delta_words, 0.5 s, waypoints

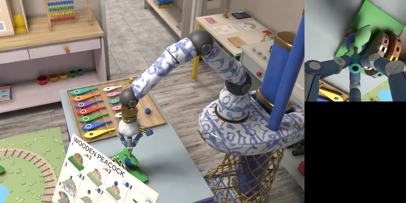R -73 991 957, -1 100 0, -84 -1 -54, 14, tips 0 -16 146, 14 8 146, -12 6 146. Base. Camera 1140, 1 62 78, 100 -2 0

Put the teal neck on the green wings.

R down 37 near 1 close 14t500505498i493496497m506496497 B500500500
